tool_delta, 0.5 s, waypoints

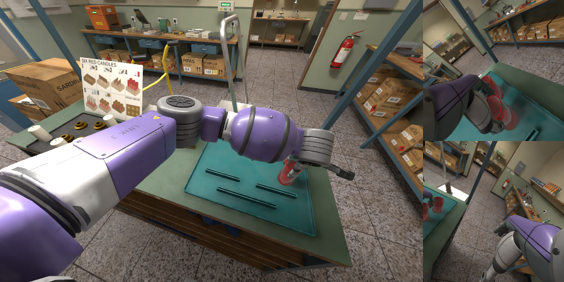R 503 202 -2, 0 100 0, 55 0 83, 96, tips 15 -12 123, 21 106 124, 4 106 125, -13 107 122. L 285 422 279, 0 100 0, -56 0 -83, 47, tips 15 -15 124, 24 -76 125, 6 -77 125, -10 -40 63. Base. Camera 509, 0 72 70, 100 0 0

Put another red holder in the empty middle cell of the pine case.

R500500500 L457501456500500504485t501477496i499512498m500513497r500499494 B500500500
